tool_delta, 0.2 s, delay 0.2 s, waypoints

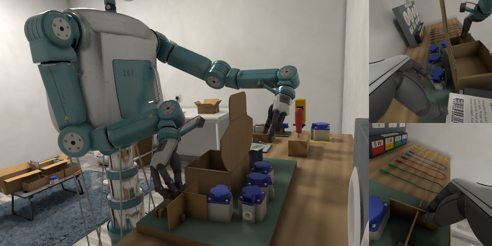R -42 278 574, 28 93 -23, -61 -1 -80, 0, tips 13 38 125, 18 50 125, 4 53 124. L 263 202 809, -41 91 5, 13 0 99, 44, tips 15 -6 124, 16 -87 126, 6 -43 74. Base. Camera 1139, -1 18 98, 100 8 0

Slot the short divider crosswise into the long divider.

R500500501502500500503t500496501i499504501m500503500 L500500500500500499501i500500500m500500500 B499500500
